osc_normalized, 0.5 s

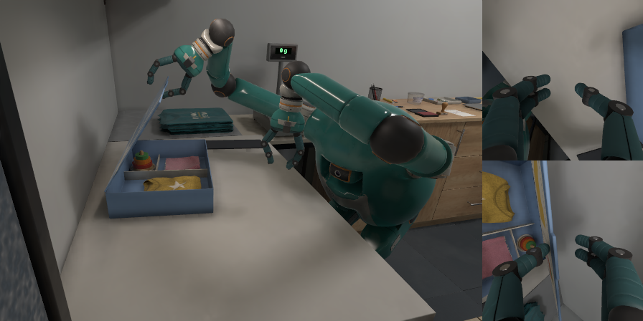R 646 -321 1072, 68 -35 -64, 58 -29 77, 37, tips 0 -28 146, 12 26 147, -12 26 147. L 425 -24 900, 8 -2 -100, 65 -76 7, 35, tips 0 27 145, 12 -26 146, -12 -26 146. Base. Camera 995 537 1243, -56 -73 -40, -80 59 4

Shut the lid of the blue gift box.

[-0.210, 0.105, -0.164, 0.025, 0.059, -0.001, 0.42, 0.000, 0.000, 0.000, 0.000, 0.000, 0.000, 0.000, 0.000, 0.000, 0.000, 0.000, 0.000, 0.000, 0.000, 0.000, 0.44, 0.000, 0.000, 0.000, 0.000, 0.000, 0.000, 0.000, 0.000, 0.000, 0.000, 0.000, 0.000]
